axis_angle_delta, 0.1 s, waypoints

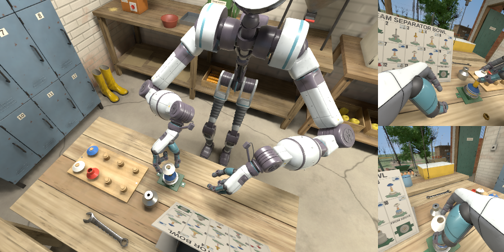R 722 -122 139, 42 38 -83, 71 -70 4, 35, tips 21 19 153, 21 94 155, 9 54 83. L 679 81 94, -1 -70 -71, -100 1 0, 19, tips 21 -30 153, 22 -85 155, 9 -54 93. Base. Camera 1013 90 899, -56 -23 -79, -40 92 2

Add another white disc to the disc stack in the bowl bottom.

right position: -0.2 0.3 -0.2; rotation: -0.08 0.36 -0.93 0.3; gripper: 2.0; thumb: 0.0 0.4 0.0; index: 0.0 -0.3 -0.1; middle: 0.0 0.0 0.1
left position: 0.0 -0.1 0.0; gripper: 1.9; thumb: 0.0 0.0 0.0; index: 0.0 0.0 0.0; middle: 0.0 0.0 0.0
base: 0.0 0.0 0.0
